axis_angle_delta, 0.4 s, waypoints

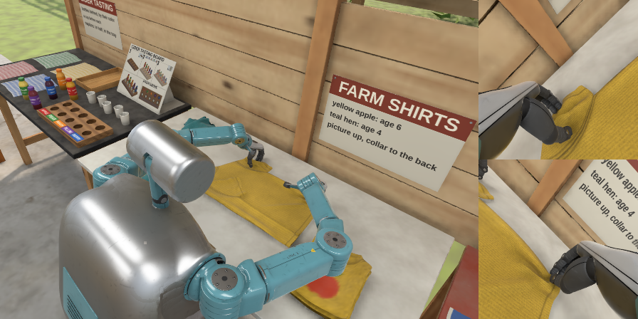R 731 -108 36, 16 2 -99, 98 12 16, 0, tips 16 44 122, 22 55 124, 5 54 124. L 756 232 15, 2 -1 -100, -100 -5 -2, 39, tips 15 -21 124, 20 -74 125, 4 -76 125. Base. Camera -153 -516 906, 59 55 -60, 70 -71 4

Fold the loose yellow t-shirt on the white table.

right position: 0.1 0.0 -0.1; thumb: 0.2 2.4 -1.2; index: -0.2 -1.8 -0.8; middle: 0.0 -0.8 -0.4
left position: -0.5 0.1 -0.5; rotation: 0.67 0.73 0.13 0.2; gripper: 0.8; thumb: 0.1 -1.9 -0.4; index: 0.0 1.4 -0.2; middle: 0.0 1.1 -0.2
base: 0.0 0.0 0.0
